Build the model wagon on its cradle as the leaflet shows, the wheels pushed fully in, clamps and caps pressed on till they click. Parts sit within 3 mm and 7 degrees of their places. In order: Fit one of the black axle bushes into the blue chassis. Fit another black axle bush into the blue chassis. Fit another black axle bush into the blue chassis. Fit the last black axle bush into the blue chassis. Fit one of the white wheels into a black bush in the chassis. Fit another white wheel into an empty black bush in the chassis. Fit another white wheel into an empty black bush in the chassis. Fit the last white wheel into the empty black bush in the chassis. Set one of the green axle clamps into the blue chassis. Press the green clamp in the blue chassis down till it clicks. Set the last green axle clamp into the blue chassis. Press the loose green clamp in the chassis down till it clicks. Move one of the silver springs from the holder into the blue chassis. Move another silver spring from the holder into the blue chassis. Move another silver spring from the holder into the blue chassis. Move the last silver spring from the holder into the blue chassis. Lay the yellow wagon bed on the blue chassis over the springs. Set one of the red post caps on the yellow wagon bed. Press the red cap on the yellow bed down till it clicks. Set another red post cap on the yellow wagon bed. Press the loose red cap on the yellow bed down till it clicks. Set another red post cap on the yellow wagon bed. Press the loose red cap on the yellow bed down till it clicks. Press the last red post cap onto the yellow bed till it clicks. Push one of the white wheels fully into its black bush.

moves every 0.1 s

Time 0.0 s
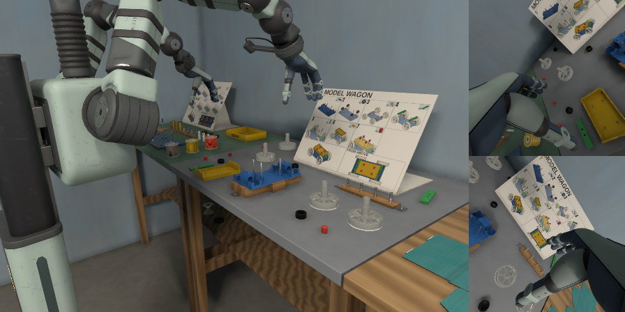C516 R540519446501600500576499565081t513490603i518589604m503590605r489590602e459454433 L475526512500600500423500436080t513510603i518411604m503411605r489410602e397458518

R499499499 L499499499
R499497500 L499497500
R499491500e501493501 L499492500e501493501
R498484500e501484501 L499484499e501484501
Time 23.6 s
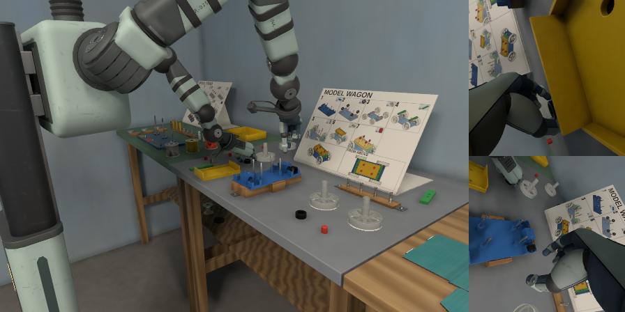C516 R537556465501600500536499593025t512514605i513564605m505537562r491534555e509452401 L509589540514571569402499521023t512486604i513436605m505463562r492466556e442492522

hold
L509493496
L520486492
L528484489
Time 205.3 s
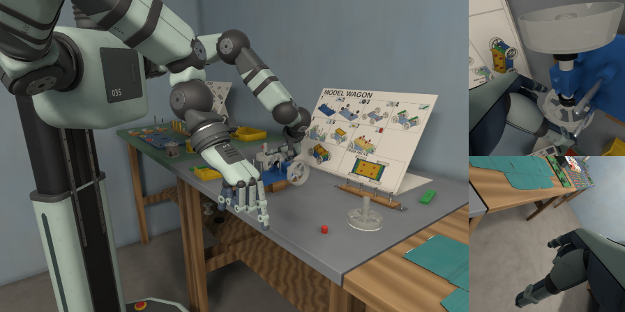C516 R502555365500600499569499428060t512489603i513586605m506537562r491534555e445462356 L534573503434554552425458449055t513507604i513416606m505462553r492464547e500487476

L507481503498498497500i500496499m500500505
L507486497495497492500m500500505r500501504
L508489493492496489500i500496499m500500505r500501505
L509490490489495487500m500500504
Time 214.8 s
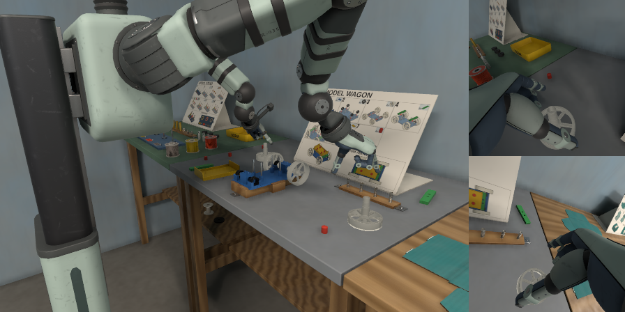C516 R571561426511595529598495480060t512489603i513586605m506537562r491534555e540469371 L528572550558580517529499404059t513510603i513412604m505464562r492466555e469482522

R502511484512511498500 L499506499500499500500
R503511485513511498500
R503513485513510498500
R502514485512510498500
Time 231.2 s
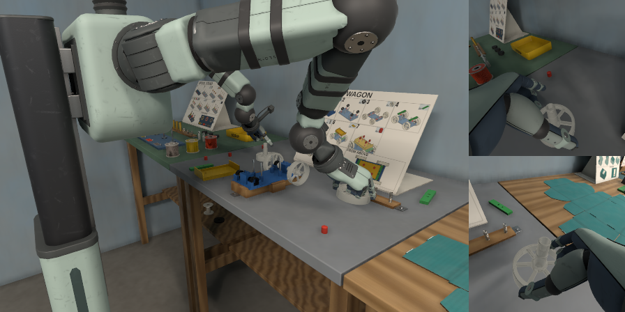C516 R568571423522582553584512447049t513497605i513581606m506537554r491535549e541483364 L529573550557580517530499404059t513510603i513412604m505464562r492466555e470484521

R478479520501511513500 L499499500
R476481520501511514500
R474483520501511515500e497475534
R474485521501511515500e493471534
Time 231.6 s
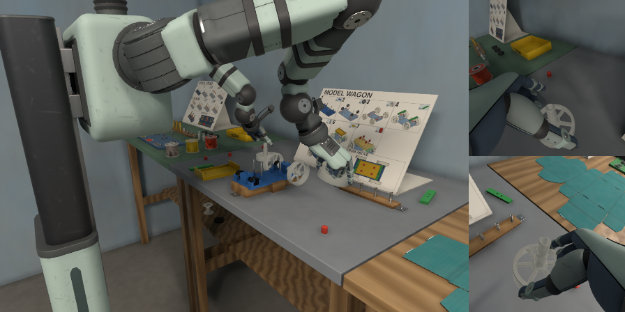C516 R558563432513584553569530435050t513497605i513581606m506538553r491535547e542474379 L529573550557580517529499404059t513510603i513412604m505464562r492466555e470483521

R475487521501511514500e492475529
R476488521501511514500e493483521
R476488521501510515500
R475490520502510515500
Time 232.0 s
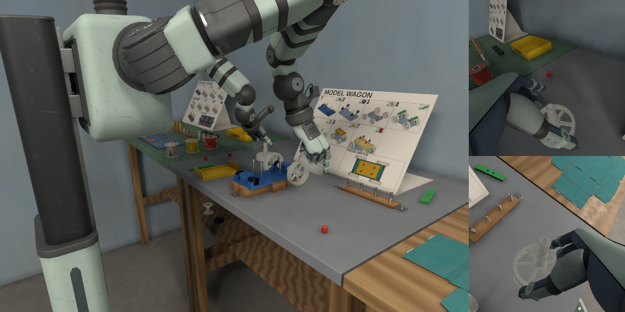C516 R548558441504584554550545426050t513497605i513581606m506538553r491535547e539465389 L529573550557580517529499404059t513510603i513412604m505464562r492466555e470484521

R476491520502511515500
R476492520502511514500
R475492521502510514500
R475493521502510515500
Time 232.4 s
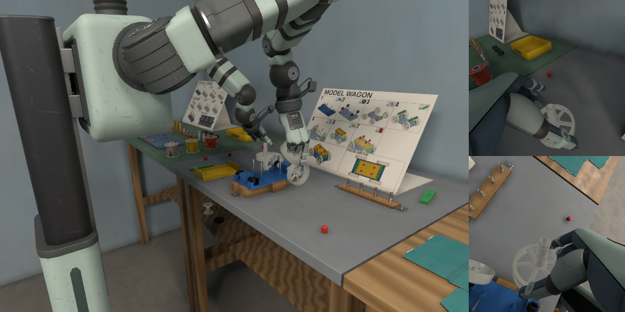C516 R538554451495582557526556421050t513497605i513581606m506538553r491535547e539464394 L529573550557580517529499404059t513510603i513412604m505464562r492466555e470484521

R476495520501511515500
R476496519501511514500
R476496520502510514500
R476498520502510514500e504514508
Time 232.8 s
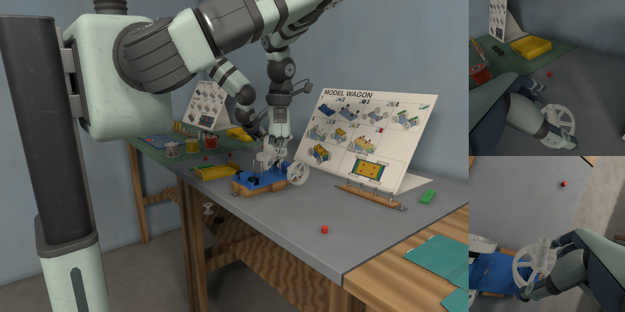C516 R527552461487578561499561421050t513497605i513581606m506538553r491535547e539466398 L529573550557580517529499404059t513510603i513412604m505464562r492466555e470484521

R476499520502511514500
R476500519502511514500
R475501519503510514500
R475503519502510514500
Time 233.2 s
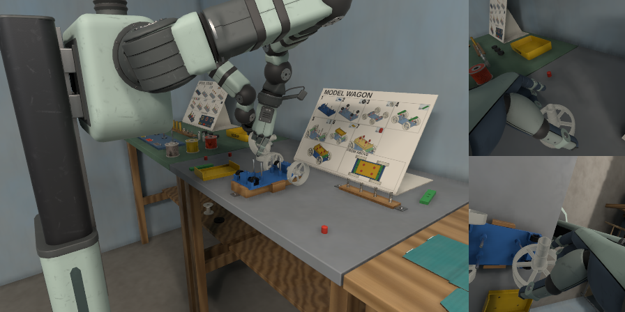C516 R517552471482572567473562426050t513497605i513581606m506538553r491535547e541473401 L529573550557580517529499404059t513510603i513412604m505464562r492466555e470484521

R476504519502511514500
R476506520502511515500
R475509519502510515500
R475513519502511514500
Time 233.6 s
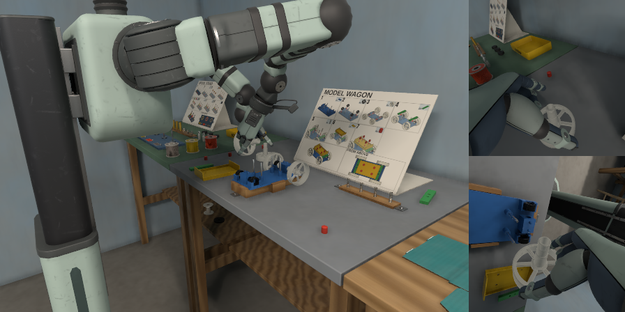C516 R507555480478565572449555434050t513497605i513581606m506538553r491535547e542482404 L529573550557580517529499404059t513510603i513412604m505464562r492466555e470484521

R476516520502511514500
R476523519502510514500
R477531518503510513500
R481535514502508511500
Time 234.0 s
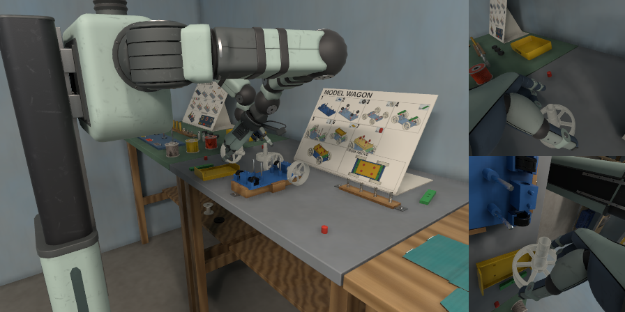C516 R497565490477558578429545446050t513497605i513581606m506538553r491535547e542498408 L529573550557580517529499404059t513510603i513412604m505464562r492466555e470484521

R488535509501506507500
R493530504501503503500
R497521501501501501500
R499510500
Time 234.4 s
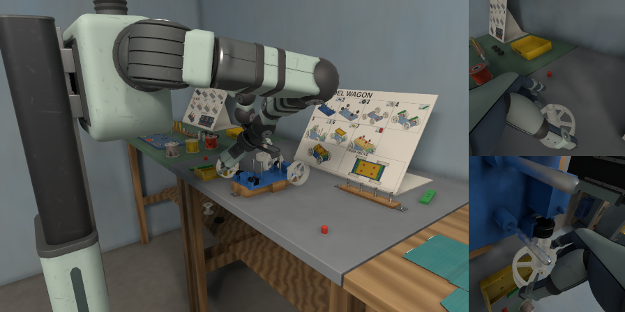C516 R494578493477555580423540451050t513497605i513581606m506538553r491535547e539508410 L529573550557580517529499404059t513510603i513412604m505464562r492466555e470484521

R499503499
hold
hold
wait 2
R500500498
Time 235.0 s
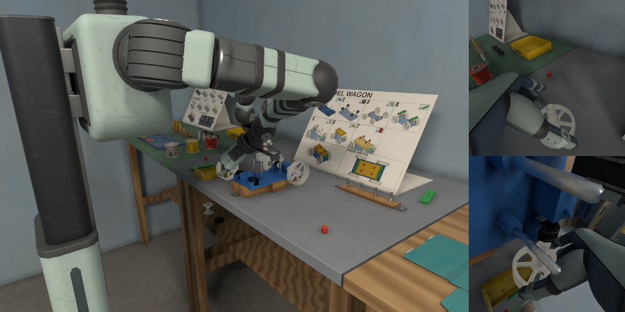C516 R494579493477555580423540451050t513497605i513581606m506538553r491535547e539509410 L529573550557580517529499404059t513510603i513412604m505464562r492466555e470484521

hold
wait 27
Rt502522501i500480501r500501500
hold
hold
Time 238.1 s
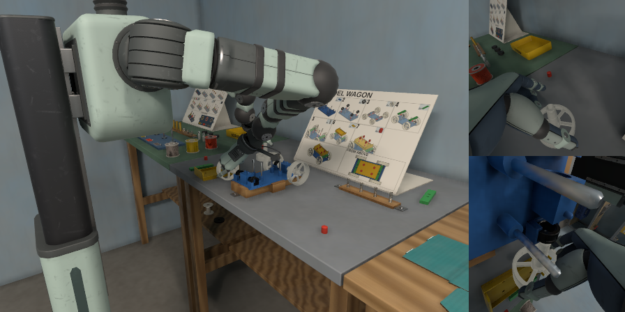C516 R494579492477555580423540451050t513497605i512580606m506538553r491536547e539509410 L529573550557580517529499404059t513510603i513412604m505464562r492466555e470484521

hold
hold
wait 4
Rt499521501
hold
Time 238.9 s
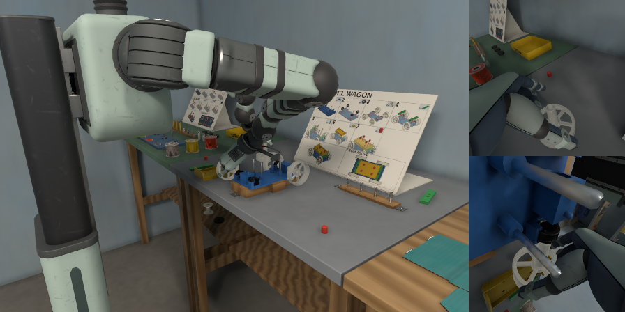C516 R494579492477555580423540451050t513497605i512580606m506538553r491536547e539509410 L529573550557580517529499404059t513510603i513412604m505464562r492466555e470484521

hold
hold
hold
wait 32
Rt499522501i502480502
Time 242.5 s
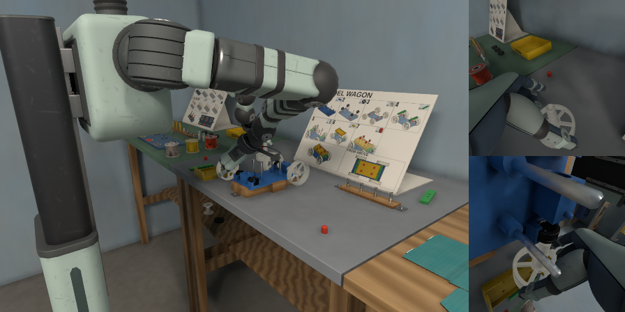C516 R494579492477555580423540451050t512497605i512580606m506538553r491536547e539509410 L529573550557580517529499404059t513510603i513412604m505464562r492466555e470484521

hold
hold
hold
Rt502521501i500479501
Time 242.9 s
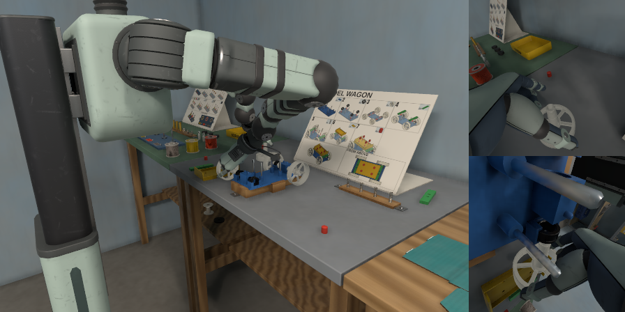C516 R494579492477555580423540451050t511497605i514581606m506538553r491536547e539509410 L529573550557580517529499404059t513510603i513412604m505464562r492466555e470484521

hold
hold
hold
R500499499
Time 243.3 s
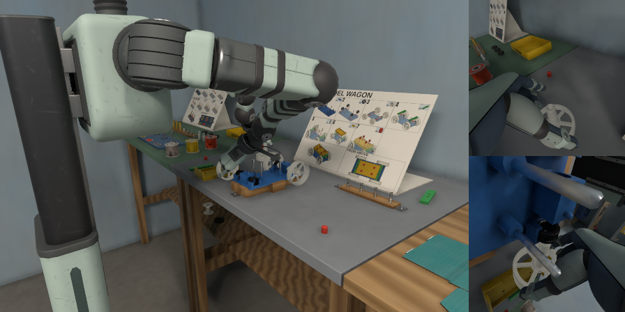C516 R494579492477555580423540451050t511497605i513580606m506538553r491536547e539509410 L529573550557580517529499404059t513510603i513412604m505464562r492466555e470484521

R501500498501501500500
R503500496501502500500
R503500495t502521501i500480501
R503500495
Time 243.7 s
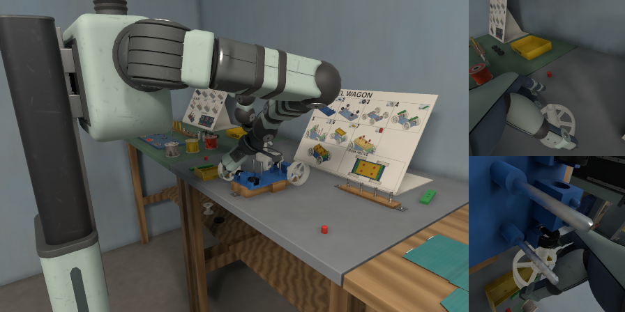C516 R495580491479555581422541452050t512497605i513580606m506538553r491536547e540509408 L529573550557580517529499404059t513510603i513412604m505464562r492466555e470484521

R502500495
R502499495
R502499494
R503499494
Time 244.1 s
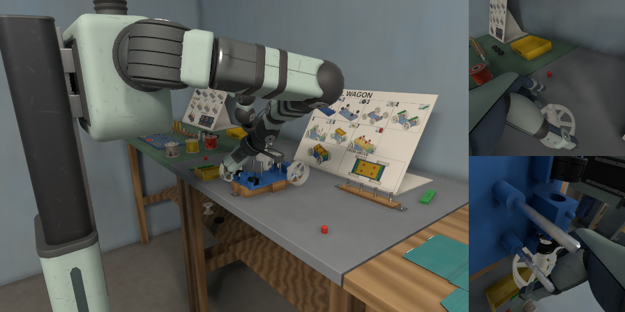C516 R496580489479555581422541452050t512497605i512580606m506538553r491536547e541509406 L529573550557580517529499404059t513510603i513412604m505464562r492466555e470484521

R503499495
R502499495
R502500495
R503500495
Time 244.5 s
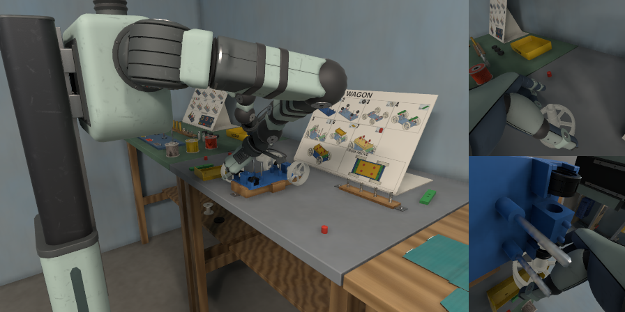C516 R498580487479555581422541452050t512497605i512580606m506538553r491536547e541508404 L529573550557580517529499404059t513510603i513412604m505464562r492466555e470484521

R502499495
R502499495
R503499495
R503499494
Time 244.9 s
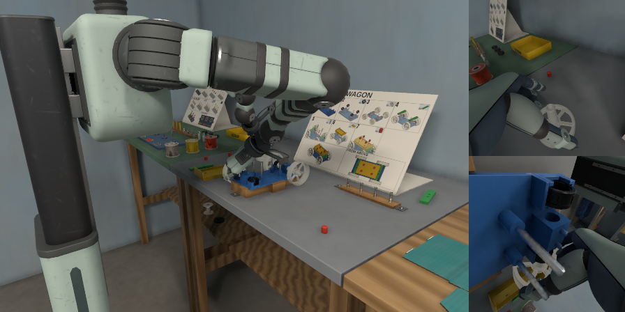C516 R499580485479554581422541452050t512497605i512580606m506538553r491536547e542508402 L529573550557580517529499404059t513510603i513412604m505464562r492466555e470484521

R502500494
R502500495
R502499495
R503499495
